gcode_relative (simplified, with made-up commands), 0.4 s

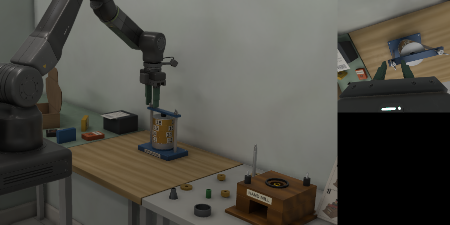R 638 60 177, 0 0 -100, -18 -98 0, 40. Base. Camera -674 -1419 658, 66 70 -25, 73 -68 3

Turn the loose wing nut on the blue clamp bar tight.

G91 G1 X11.4 Y-22.6 Z4.9 A-0.1 B0.1 C-3.7 S40.2
